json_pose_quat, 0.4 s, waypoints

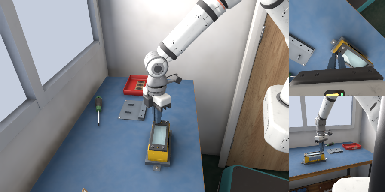R 548 291 883, -1 -1 -100, -85 53 0, 8. Camera 318 852 1371, 38 -76 -54, -90 -43 -3
{"arm": {"position": [0.548, 0.291, 0.883], "rotation": [0.005, 0.485, -0.875, 0.000], "gripper": 0.008}}

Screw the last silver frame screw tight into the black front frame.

{"arm": {"position": [0.547, 0.291, 0.883], "rotation": [0.005, 0.693, -0.721, 0.002], "gripper": 0.023}}
